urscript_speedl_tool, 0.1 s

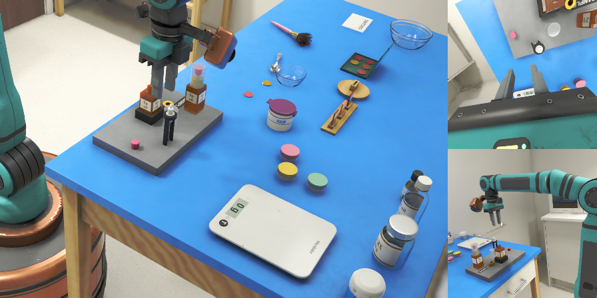R -38 647 1003, 0 100 -1, 56 1 83, 31. Camera 845, 8 62 78, 99 -13 0

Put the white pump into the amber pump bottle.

speedl(in_tool([0.019, 0.098, 0.062, 0.00, 0.00, 0.00]), a=5)
rq_move(183)
